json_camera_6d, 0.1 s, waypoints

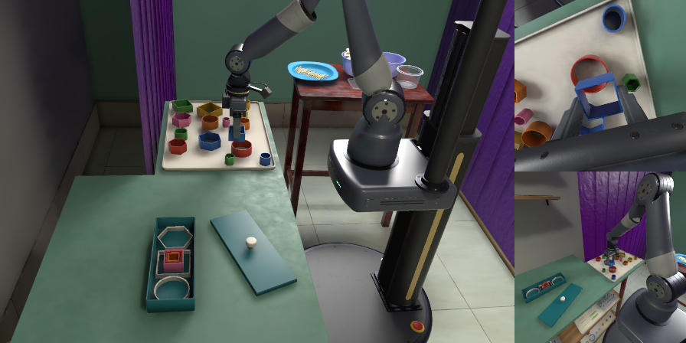R -63 -127 1366, -6 82 57, 5 57 -82, 49. Base. Camera 754, 6 -83 -56
{"arm": {"position": [-0.063, -0.127, 1.366], "rotation": [0.997, 0.024, 0.074, 0.047, 0.569, -0.821], "gripper": 0.049}, "base": [0.000, 0.000, 0.000]}

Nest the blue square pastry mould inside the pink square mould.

{"arm": {"position": [-0.088, -0.075, 1.285], "rotation": [0.997, 0.022, 0.079, 0.052, 0.563, -0.825], "gripper": 0.040}, "base": [0.000, -0.001, 0.000]}
